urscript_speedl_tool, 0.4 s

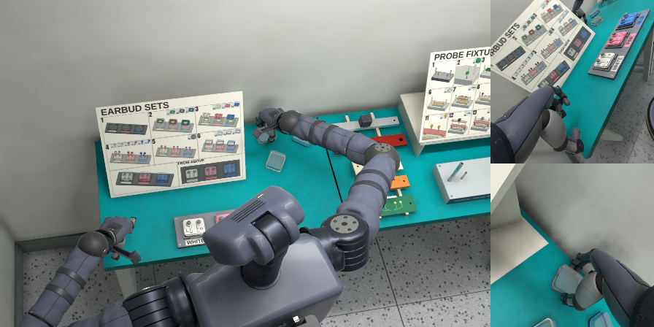R 191 1640 1094, 0 100 0, -40 0 92, 46, tips 15 15 124, 24 76 125, 7 77 125, -10 40 61, -21 40 55. L -218 1582 667, 0 100 0, -33 0 -94, 32, tips 16 -14 108, 16 -79 109, 6 -43 74, -10 -40 66, -21 -39 60. Base. Camera 1659, 6 86 51, 100 -7 0

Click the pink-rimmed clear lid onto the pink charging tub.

speedl(in_tool([0.000, 0.000, -0.018, 0.00, 0.00, 0.00]), a=5) # right
rq_move(172) # right
set_thumb([0.002, 0.003, 0.000]) # right
set_index([0.000, 0.000, 0.000]) # right
set_middle([0.000, 0.000, 0.000]) # right
set_ring([0.000, 0.001, -0.004]) # right
set_little([0.000, 0.002, -0.002]) # right
speedl(in_tool([0.000, 0.000, 0.000, 0.00, 0.00, 0.00]), a=5) # left
rq_move(171) # left
set_thumb([0.000, 0.000, 0.000]) # left
set_index([0.000, 0.000, 0.000]) # left
set_middle([0.000, 0.000, 0.000]) # left
set_ring([0.000, 0.000, 0.000]) # left
set_little([0.000, 0.000, 0.000]) # left
set_base([0.000, 0.000, 0.000])
